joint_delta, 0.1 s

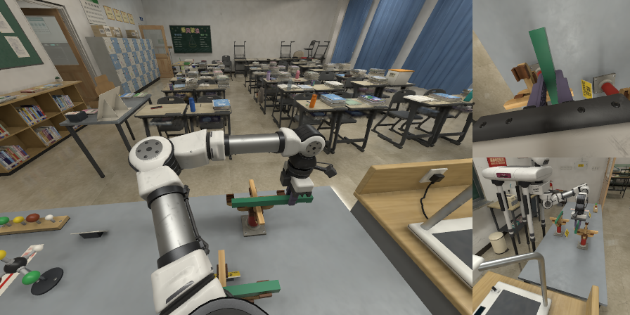R joints -29 107 79 119 70 90 0, 578 -228 260, 0 -1 -100, -100 4 0, 17. Torso joints 676. Base. Camera 257 -10 683, 80 -9 -59, -11 -99 0

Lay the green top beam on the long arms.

R471493506455510518564483
